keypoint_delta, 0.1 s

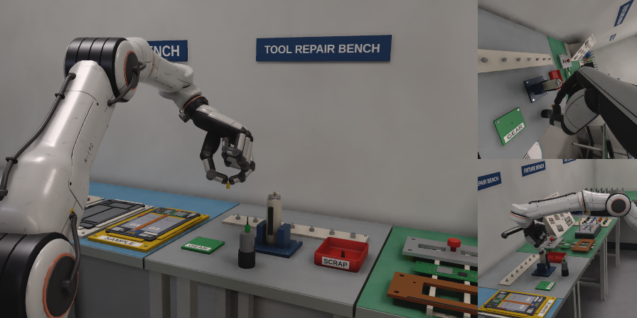R -19 262 1081, 2 91 -42, 100 0 5, 0, tips 24 53 155, 27 74 157, 10 63 92, -14 60 82, -31 59 74. Camera 422, 0 18 98, 100 -1 0

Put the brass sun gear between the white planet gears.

R554487501499498495499497495t501504498i501496498m500499500r500500500l501500500
